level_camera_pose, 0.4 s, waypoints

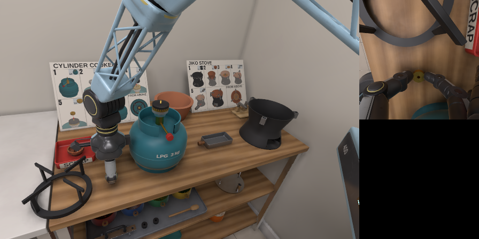R -177 529 470, 0 100 -1, -32 1 95, 21, tips 0 -24 176, 30 120 161, 0 20 178, -30 119 162. Camera 552, 6 52 85, 99 -11 0
R456632367500600499468501595021t500500500i500500500m500500500r500500500

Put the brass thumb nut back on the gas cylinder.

R456624368500600499466501594006t500512496i500486510m500482493r500491507
